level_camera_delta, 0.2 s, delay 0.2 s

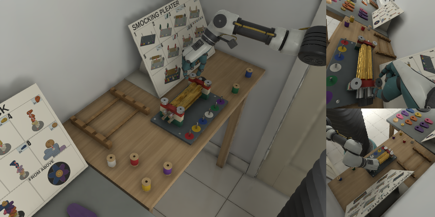R 136 694 871, 0 100 0, -92 0 -39, 20, tips 15 22 124, 16 71 125, 6 43 74, -10 40 66, -22 40 58. Base. Camera 789, 2 71 70, 100 -3 0

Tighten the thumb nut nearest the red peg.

R500485498500500500501t501500500i499501500m500500500r500500500l501499502 B500500500
